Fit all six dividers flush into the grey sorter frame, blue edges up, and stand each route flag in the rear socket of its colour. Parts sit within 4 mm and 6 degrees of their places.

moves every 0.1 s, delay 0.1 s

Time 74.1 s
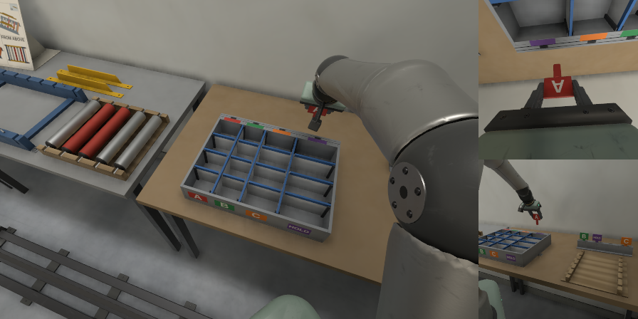C554 R561615386519582554406500533053e545533270

R448500515
R449500516
R449500516
R448501515
R448504515
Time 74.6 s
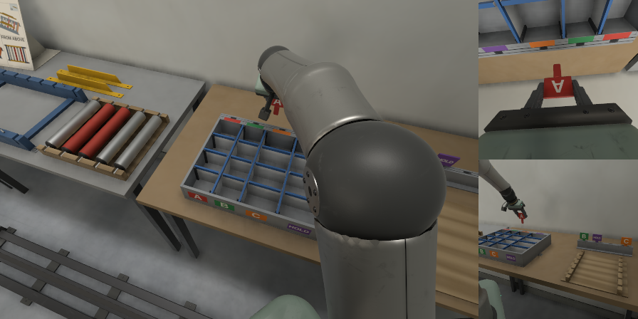C554 R533614395519582554406500533053e532540276

R449509515501500500500
R452515514
R456520513
R465520511
R475517507
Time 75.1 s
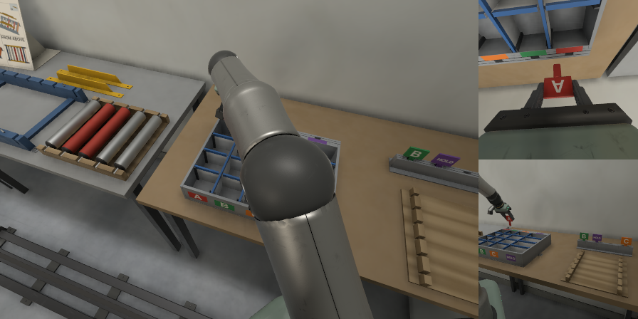C554 R507622403519582554406500533053e518553284

R486510504
R494504502
hold
R500500500
hold
hold
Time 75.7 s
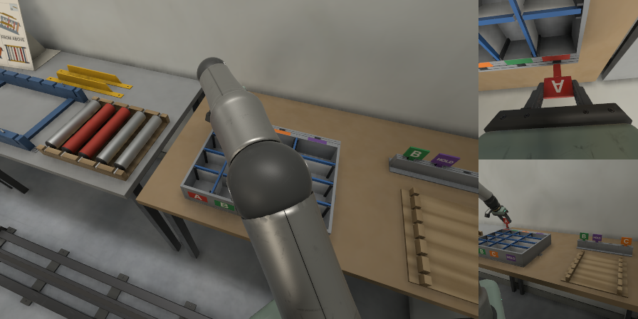C554 R501626404519582554406500533053e514558287

hold
R500502500499499500500
R500505500
R500508501
R500511500
R500513500
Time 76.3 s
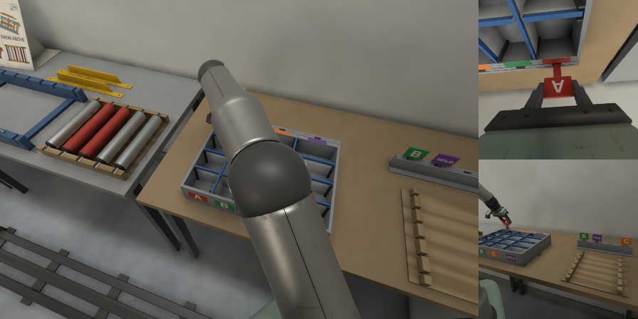C554 R501628404518582554405500532053e514559288

R500513500
R500512500
R500508500
R500504500
hold
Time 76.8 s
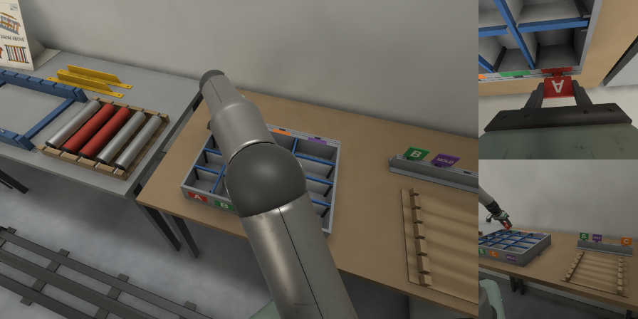C554 R501634404518582554405500532053e513561289

hold
R500500500500500499512
R500499500
R500494500
R501487500
R501477500
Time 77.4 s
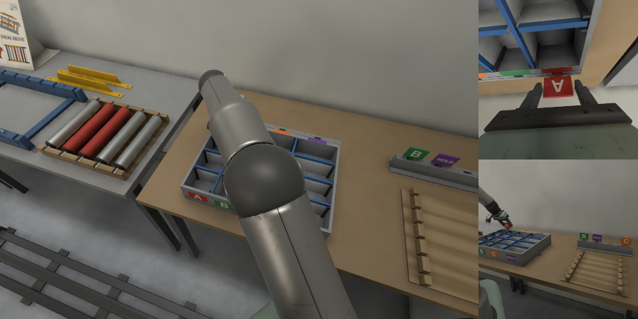C554 R501633404519582554405501532065e513561288

R503470499
R511474496
R521483493
R533492488
R544497485
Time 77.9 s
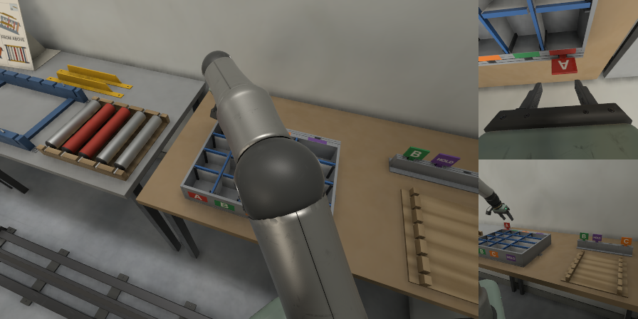C554 R506621403519582554405501532065e517554285

R550499483
R552500482
R551500481
R552500481
R552500482
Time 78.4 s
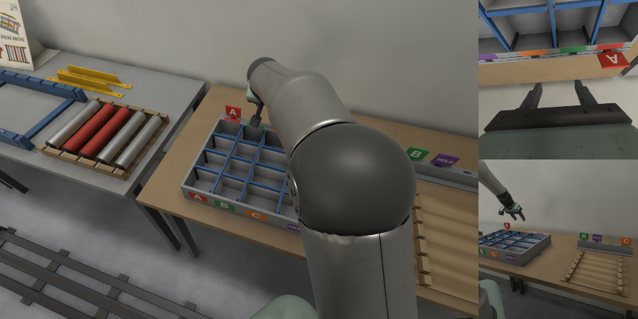C554 R533620393519582554405500532065e530541277

R552500482
R552500482
R552500481
R552500481
R552500482
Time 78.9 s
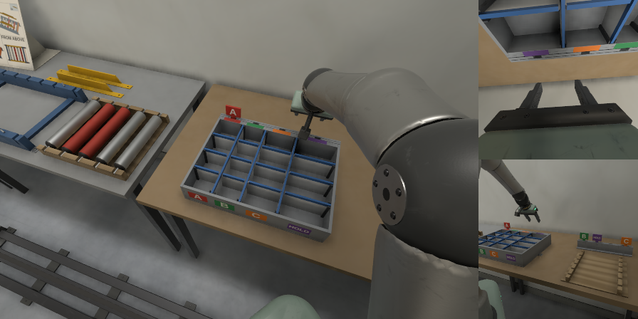C554 R562620383519582554405500532065e544533270

R552500482
R552500482500501500500
R552500482
R552501481
R552500481
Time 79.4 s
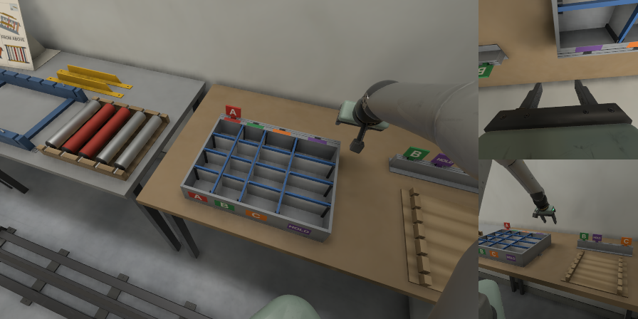C554 R591620373519582554406501533065e559530264

R551499482
R552501482
R552502482
R550506482
R547512483
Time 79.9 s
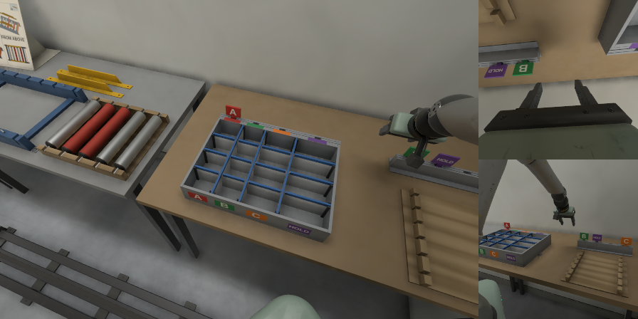C554 R620620363519582554406501533065e576530257

R540516486
R530516490
R518512494
R509507497
R503503499
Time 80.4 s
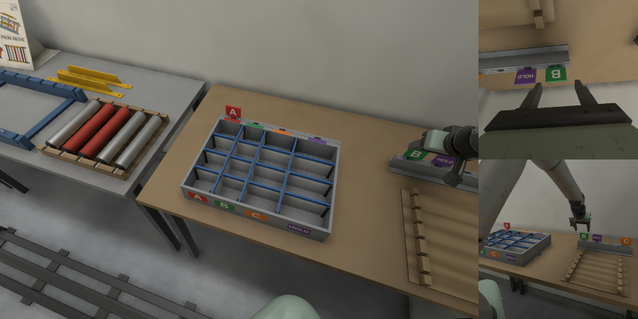C554 R639628356519582554405500533065e589535255

R501501500
hold
hold
R501506503
R502512508
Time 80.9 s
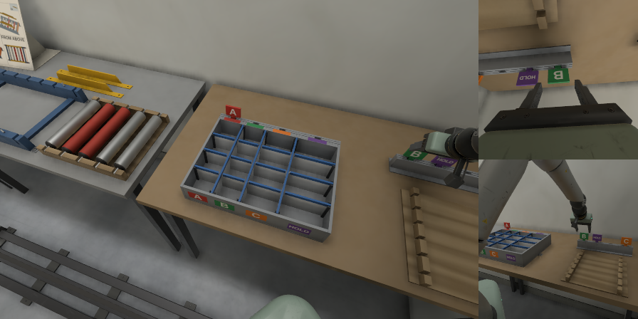C554 R640629356519582554406501533065e590535255

R504520514
R506524517
R506522515
R504515511500500500500
R502507506
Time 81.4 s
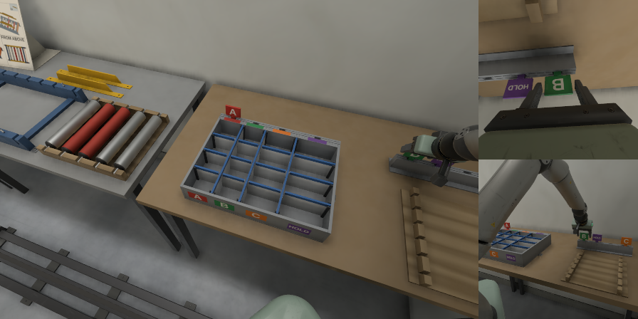C554 R642639363519582554405500533065e594543263

hold
R500500500
R500500500500500500479
hold
hold
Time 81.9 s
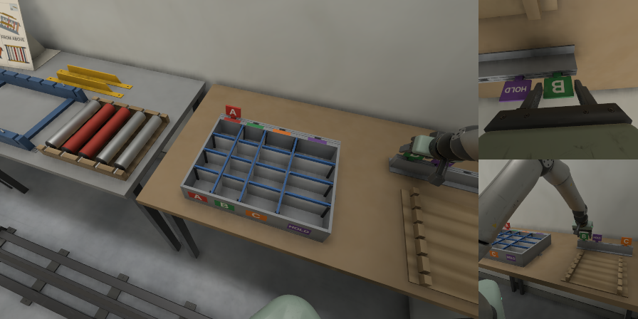C554 R643641364519582554406500533053e595545265

hold
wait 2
R500495500
R499487500
R497474500
R492465502
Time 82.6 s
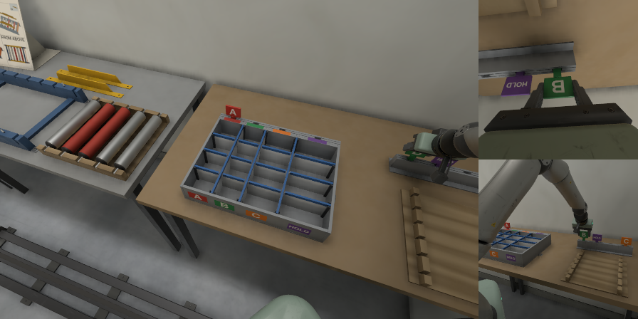C554 R642637364519582554406501533053e594543264

R481467505
R470476509
R459487511
R451495513
R447499515
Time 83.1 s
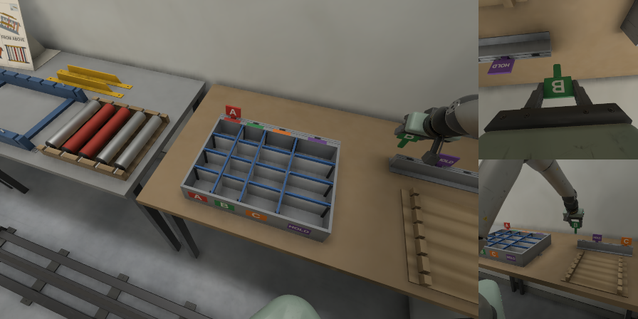C554 R627623368519582554406500533053e583536263

R447500515
R447500515
R447500515
R447500514
R447500514
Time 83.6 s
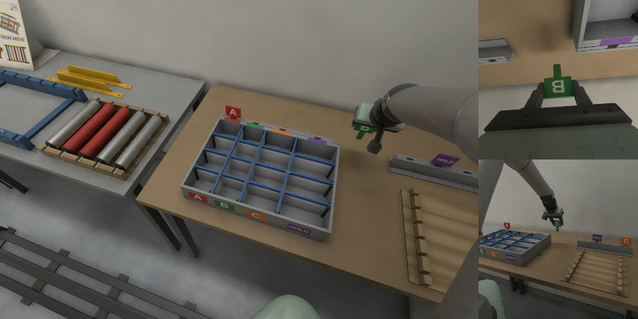C554 R597623377519582554406500533053e565533267

R447500515
R447500515
R447500514
R447500514e467506508
R447500515e468508509
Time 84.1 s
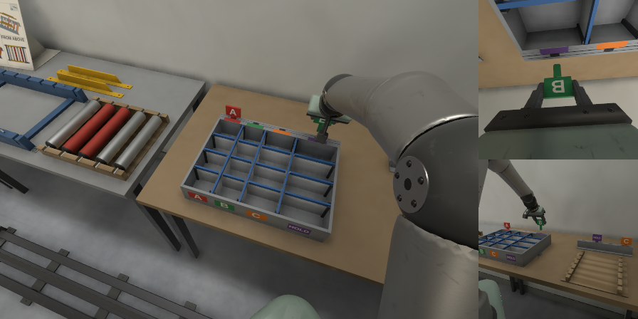C554 R568623385519582554406500533053e548535272

R447500515e470510509
R447500515e471511508
R447500514e472512508
R449501514e474514509
R451502513e476515509
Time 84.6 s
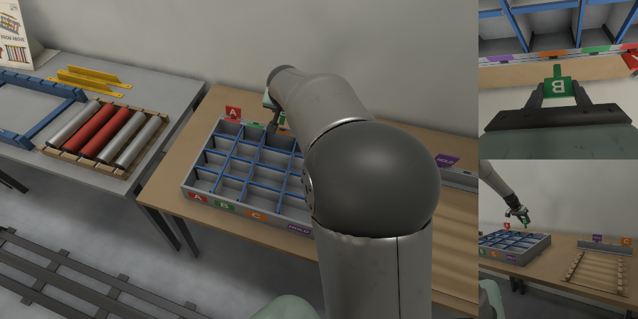C554 R538623393519582554406500533053e531540277

R459504511e479514508
R469505509e484512507
R482505506e491509505
R491504503e496505502
Re498501500
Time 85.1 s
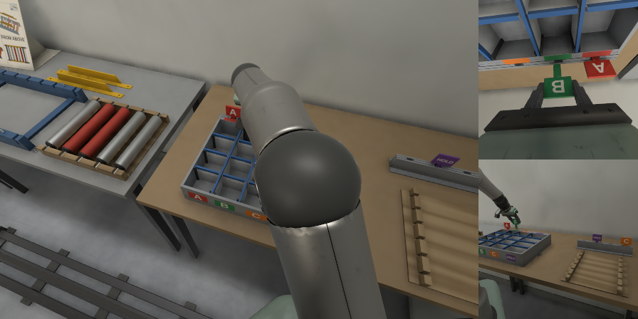C554 R521626398519582554406501533053e521547281

hold
hold
hold
R500501500
R500502500
R500505500
